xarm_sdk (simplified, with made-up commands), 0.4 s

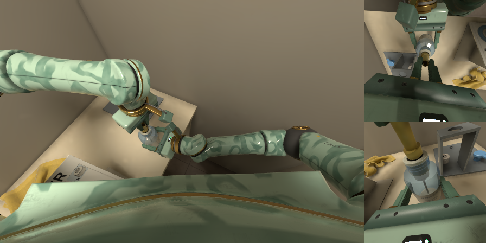R 324 118 63, 36 86 -37, 92 -39 0, 68. L 320 116 185, 8 10 -99, -79 62 0, 16. Base. Camera 113 -3 587, 47 -2 -88, -4 -100 0
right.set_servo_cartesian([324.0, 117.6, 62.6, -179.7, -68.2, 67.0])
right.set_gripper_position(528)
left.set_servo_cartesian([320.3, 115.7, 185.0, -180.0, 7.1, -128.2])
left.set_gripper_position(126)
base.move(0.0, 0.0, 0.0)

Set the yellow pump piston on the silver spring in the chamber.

right.set_servo_cartesian([324.2, 117.8, 62.2, -179.7, -68.1, 67.0])
right.set_gripper_position(480)
left.set_servo_cartesian([319.0, 114.0, 181.5, -179.9, 6.0, -128.2])
left.set_gripper_position(95)
base.move(0.1, 0.1, 0.0)
